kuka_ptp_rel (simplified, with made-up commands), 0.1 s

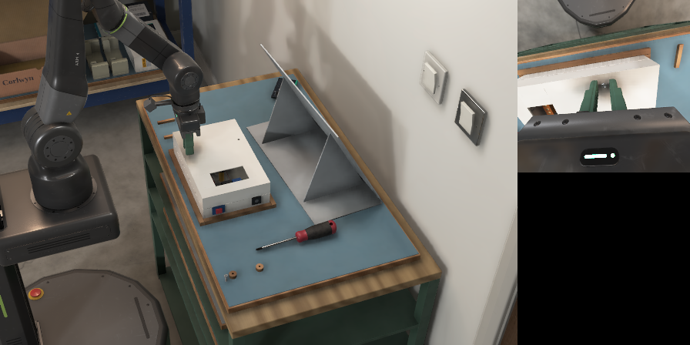R joints -8 23 116 0 41 -167, 384 -19 111, 0 0 -100, 8 100 0, 18. Torso joints 423. Base. Camera 19 -1503 1370, 26 70 -66, 94 -34 1

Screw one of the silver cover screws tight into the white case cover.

GRIP(0.0)
